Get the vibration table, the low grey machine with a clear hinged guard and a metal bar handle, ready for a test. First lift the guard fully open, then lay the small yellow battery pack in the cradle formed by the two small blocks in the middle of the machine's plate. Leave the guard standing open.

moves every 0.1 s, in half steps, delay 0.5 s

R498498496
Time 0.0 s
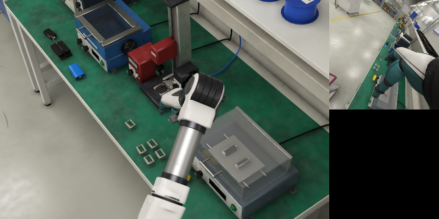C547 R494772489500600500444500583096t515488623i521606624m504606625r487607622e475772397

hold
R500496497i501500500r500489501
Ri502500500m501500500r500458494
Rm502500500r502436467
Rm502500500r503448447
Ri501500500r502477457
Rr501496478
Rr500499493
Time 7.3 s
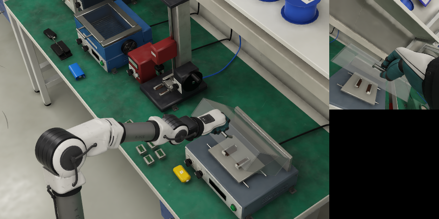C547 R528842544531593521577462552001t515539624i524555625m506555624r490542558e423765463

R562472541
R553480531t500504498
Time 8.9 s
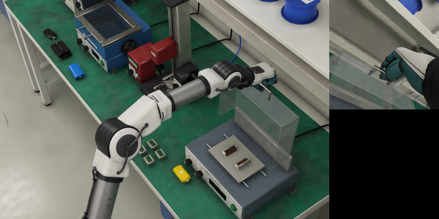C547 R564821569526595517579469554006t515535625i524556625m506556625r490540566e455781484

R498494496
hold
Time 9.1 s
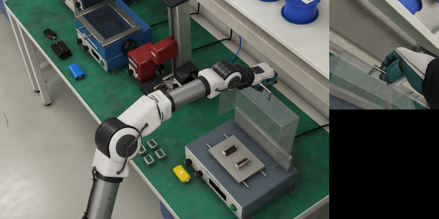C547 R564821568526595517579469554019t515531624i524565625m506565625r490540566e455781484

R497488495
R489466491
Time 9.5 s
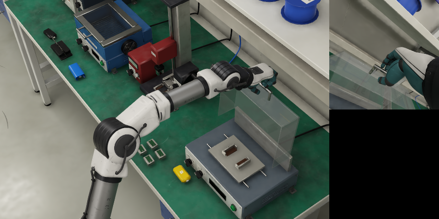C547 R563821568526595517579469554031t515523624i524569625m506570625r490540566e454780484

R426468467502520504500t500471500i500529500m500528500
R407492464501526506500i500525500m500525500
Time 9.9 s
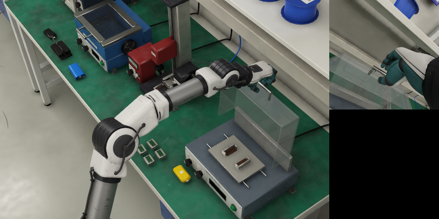C547 R562817567526595517579469553031t515523624i524569625m506570625r490540566e453780483

R412532468501538508500
R420544475499538507500
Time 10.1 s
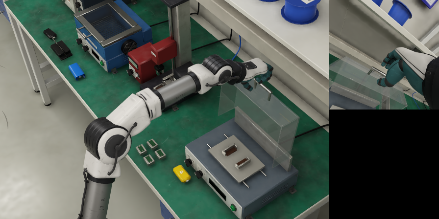C547 R556812565526595517581469549052t515513625i524581625m506581625r490540566e448777481

R426552480498540509500
R435560485499540510500
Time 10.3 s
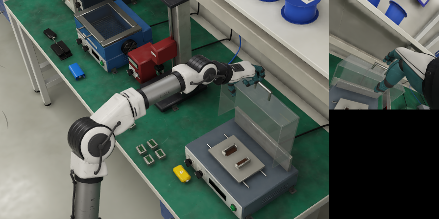C547 R546812561525596515587471540088t515496625i524599625m506598625r490540566e438774480

R445566488501538508500
R450574492501538508500
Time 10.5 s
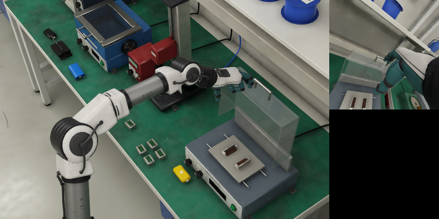C547 R536815557524596513592474528094t515492624i524601625m506601625r490540566e427773480

R454580496501540508500
R460582498501540508500
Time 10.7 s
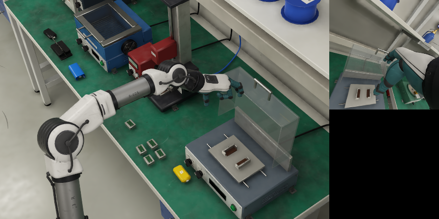C547 R528821555522597510596476515094t515492624i524601625m506601625r490540566e417775482

R464584499501538508500e477566556
R466584497501536508500e484566554
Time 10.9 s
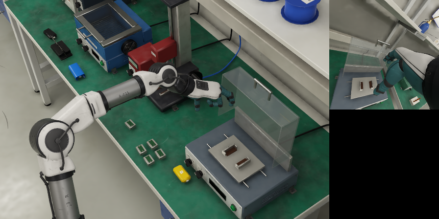C547 R521827554520598507598480501094t515492624i524601625m506601625r490540566e410779486

R466584500501536508500
R466586500501538508500
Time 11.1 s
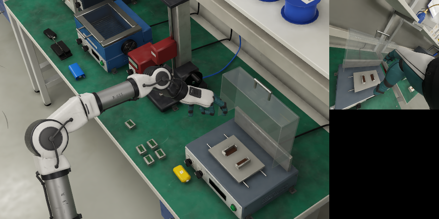C547 R516836553518598505598483487094t515492624i524601625m506601625r490540566e404785491

R467584499501538508500
R464584499502538510500
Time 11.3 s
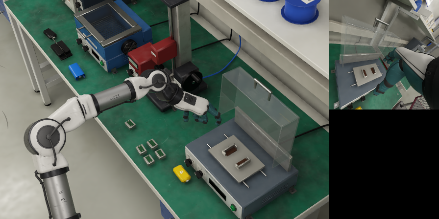C547 R512845553516599503595486473094t515492624i524601625m506601625r490540566e401791497

R464584499502536510500
R466586500502538510500
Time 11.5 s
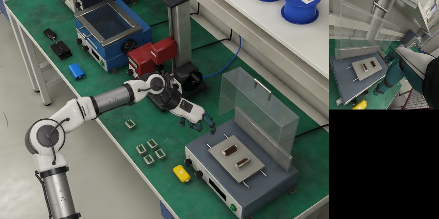C547 R508854553513599502591488460094t515492624i524601625m506601625r490540566e398798502

R469588500501536508500
R470594498501532508500
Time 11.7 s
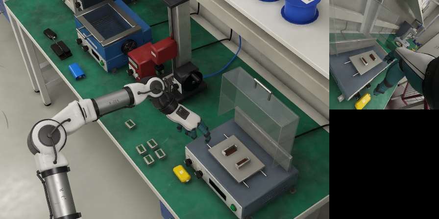C547 R504864554511599501585491447094t515492624i524601625m506601625r490540566e397805507

R474598497501528508500
R483580499501518506500
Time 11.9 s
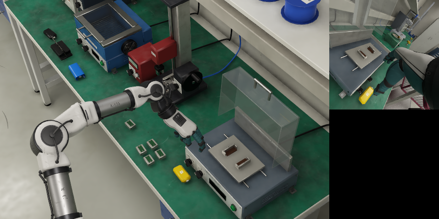C547 R500874554508600500577494436094t515492624i524601625m506601625r490540566e397811510

R493554499
R497528497502502501500
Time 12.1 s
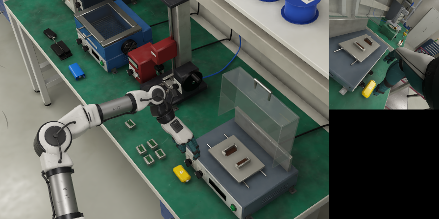C547 R497883554505600500567497426094t515492624i524601625m506601625r490540566e398816514

hold
hold
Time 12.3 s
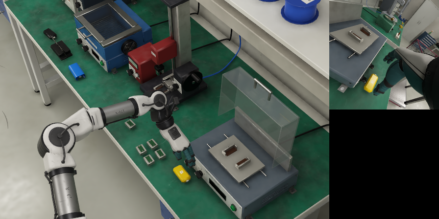C547 R493894554502600500558499419094t515492624i524601625m506601625r490540566e399822517

hold
R503526500e502526510
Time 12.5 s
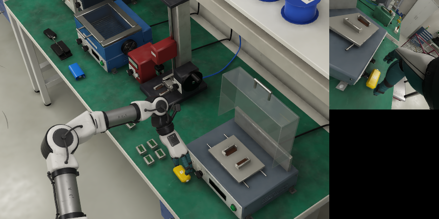C547 R492902555500600500554500416094t515492624i524601625m506601625r490540566e401827519

R504554501500502500500t500506500i500494500m500495500
R503564500
